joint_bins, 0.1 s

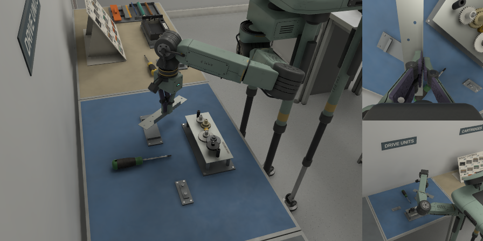R joints -82 103 74 114 71 99 -70, 618 163 122, 0 0 -100, -57 82 0, 1. Torso joints 590. Base. Camera 831 999 814, -23 -72 -66, -96 28 2

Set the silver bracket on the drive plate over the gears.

121 129 127 131 126 126 167 0 129 128 128 128
